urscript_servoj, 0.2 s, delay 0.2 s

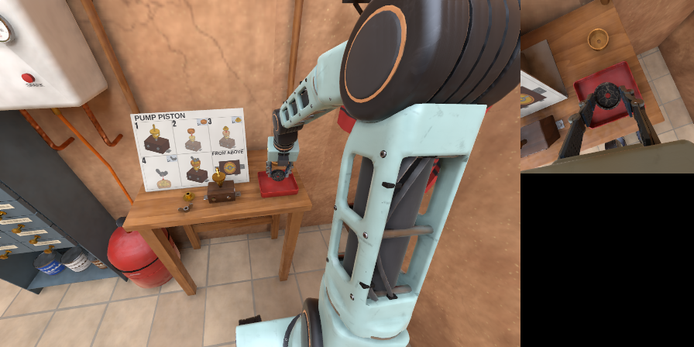R joints 14 15 15 113 -12 33 -164, 548 -21 77, 34 -4 -94, -13 -99 0, 54. Torso joints 233. Base. Camera 4 124 558, 75 -10 -66, -13 -99 0
servoj([0.2436, 0.2668, 0.2570, 1.9702, -0.2012, 0.5744, -2.8677])
rq_move(155)
set_torso([0.233])
set_base([0.000, 0.000, 0.0000])

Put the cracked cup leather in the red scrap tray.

servoj([0.2297, 0.2989, 0.2442, 1.9981, -0.2311, 0.5159, -2.8384])
rq_move(172)
